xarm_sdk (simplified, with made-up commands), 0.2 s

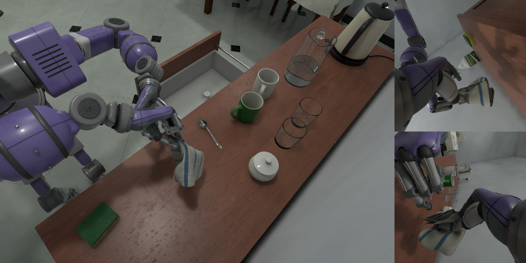R 522 298 1026, 72 18 -67, -6 98 19, 0, tips 15 35 125, 17 51 126, 7 45 63, -10 43 55. L 451 305 977, 100 -1 -4, 1 100 0, 26, tips 16 -18 124, 16 -76 125, 6 -44 74, -10 -41 66. Camera 728 101 1545, -32 41 -85, 70 71 8
right.set_servo_cartesian([522.1, 298.1, 1025.6, 164.0, 46.1, 172.1])
right.set_gripper_position(0)
right.move_thumb(15.3, 35.0, 125.1)
right.move_index(16.7, 51.5, 125.6)
right.move_middle(6.6, 45.1, 62.6)
right.move_ring(-10.0, 42.7, 55.3)
left.set_servo_cartesian([451.0, 304.9, 977.1, -175.3, 87.7, -175.9])
left.set_gripper_position(232)
left.move_thumb(15.6, -18.3, 124.0)
left.move_index(15.6, -75.5, 124.7)
left.move_middle(6.1, -43.6, 74.1)
left.move_ring(-10.3, -40.6, 65.6)

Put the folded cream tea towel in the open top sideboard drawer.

right.set_servo_cartesian([522.0, 298.1, 1025.9, 164.0, 46.1, 172.1])
right.move_thumb(16.5, 53.0, 119.4)
right.move_index(19.7, 34.3, 118.8)
right.move_middle(6.6, 44.9, 63.2)
right.move_ring(-9.9, 41.9, 55.9)
left.set_servo_cartesian([470.6, 296.1, 970.4, -1.8, 89.2, -1.1])
left.set_gripper_position(250)
left.move_thumb(14.7, -16.1, 124.9)
left.move_index(14.7, -77.5, 125.6)
left.move_middle(6.3, -43.6, 75.0)
